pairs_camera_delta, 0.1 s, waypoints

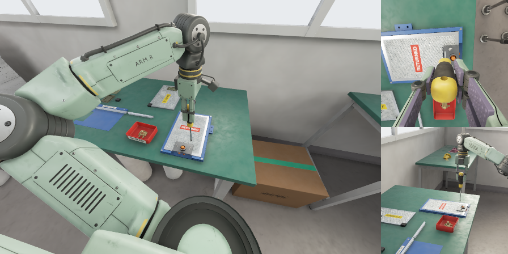R 0 -50 474, 0 68 73, -30 70 -65, 31. Base. Head 13 47. Camera 529, 0 -68 -73

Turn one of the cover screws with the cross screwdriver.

position x=-7 y=+21 z=-10 rotation rx=+0.0 ry=-18.6 rz=-19.8 grip=-9 | base forward=+0 left=+0 turn_left=+0.0 | head pan=+0.7 tilt=+0.0
